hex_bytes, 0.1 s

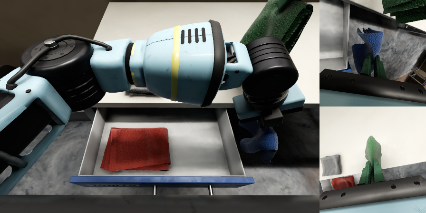R 277 144 367, 0 93 37, 100 0 1, 8. L 270 340 181, 52 86 0, 86 -52 -2, 9. Base. Head 0 56. Camera 1207, 0 83 56, 100 0 0

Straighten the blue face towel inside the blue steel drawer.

800800800800800800F6A7FF7D485D800800800F28800800800800800
